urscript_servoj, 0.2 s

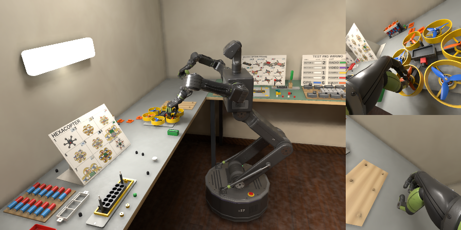R joints 92 86 -63 124 75 -93 54, 399 -393 1009, 1 0 -100, 94 -34 1, 11, tips 17 29 106, 18 65 108, 6 44 74, -10 40 66, -21 39 59. L joints 115 23 -117 116 -116 77 -68, 477 74 884, 6 2 -100, -97 -24 -6, 15, tips 15 -32 124, 24 -62 125, 6 -62 125, -10 -40 66, -22 -39 59. Torso joints 312. Base. Camera 311 1711 1590, 9 -91 -39, -99 -7 -8
servoj([1.6020, 1.4929, -1.0935, 2.1578, 1.3075, -1.6230, 0.9431]) # right
rq_move(227) # right
set_thumb([0.017, 0.029, 0.106]) # right
set_index([0.018, 0.065, 0.108]) # right
set_middle([0.006, 0.044, 0.074]) # right
set_ring([-0.010, 0.040, 0.066]) # right
set_little([-0.021, 0.039, 0.059]) # right
servoj([2.0131, 0.3985, -2.0486, 2.0243, -2.0262, 1.3395, -1.1826]) # left
rq_move(214) # left
set_thumb([0.015, -0.032, 0.124]) # left
set_index([0.024, -0.062, 0.125]) # left
set_middle([0.006, -0.062, 0.125]) # left
set_ring([-0.010, -0.040, 0.066]) # left
set_little([-0.022, -0.039, 0.059]) # left
set_torso([0.312])
set_base([0.000, 0.000, 0.0000])

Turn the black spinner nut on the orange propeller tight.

servoj([1.6021, 1.4920, -1.0934, 2.1581, 1.3074, -1.6237, 0.9439]) # right
set_index([0.017, 0.065, 0.108]) # right
set_middle([0.006, 0.044, 0.073]) # right
servoj([1.9665, 0.2277, -2.0067, 1.8405, -1.8206, 1.6196, -0.8378]) # left
set_thumb([0.015, -0.032, 0.125]) # left
set_little([-0.021, -0.039, 0.059]) # left
set_base([0.000, 0.000, -0.0002])
